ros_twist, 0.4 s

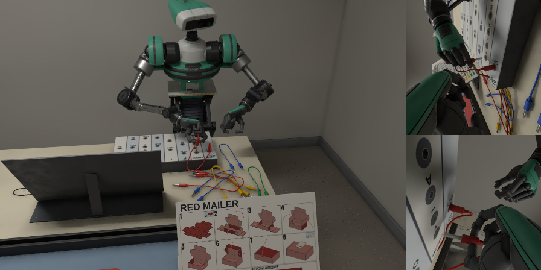R 612 -32 121, 91 6 -41, -1 99 11, 1, tips 17 34 106, 22 56 109, 6 45 63, -10 43 56, -22 41 51. L 604 126 153, 75 -12 -65, 16 99 0, 15, tips 17 -26 107, 17 -68 108, 6 -44 74, -10 -40 66, -21 -39 59. Base. Camera 2003 -190 924, -87 11 -48, 13 99 0

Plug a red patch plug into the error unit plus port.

right_twist: {linear: {x: 0.002, y: -0.001, z: -0.025}, angular: {x: 0.00, y: 0.00, z: -0.02}}
right_gripper: {position: 0.000}
right_thumb: {thumb_x: 0.000, thumb_y: 0.000, thumb_z: 0.000}
right_index: {index_x: 0.000, index_y: 0.000, index_z: 0.000}
right_middle: {middle_x: 0.000, middle_y: 0.000, middle_z: 0.000}
right_ring: {ring_x: 0.000, ring_y: 0.000, ring_z: 0.000}
right_little: {little_x: 0.000, little_y: 0.000, little_z: 0.000}
left_twist: {linear: {x: 0.000, y: 0.000, z: 0.000}, angular: {x: 0.00, y: 0.00, z: 0.00}}
left_gripper: {position: 0.015}
left_thumb: {thumb_x: 0.000, thumb_y: 0.000, thumb_z: 0.000}
left_index: {index_x: 0.000, index_y: 0.000, index_z: 0.000}
left_middle: {middle_x: 0.000, middle_y: 0.000, middle_z: 0.000}
left_ring: {ring_x: 0.000, ring_y: 0.000, ring_z: 0.000}
left_little: {little_x: 0.000, little_y: 0.000, little_z: 0.000}
cmd_vel: {linear: {x: 0.000, y: 0.000}, angular: {z: 0.000}}
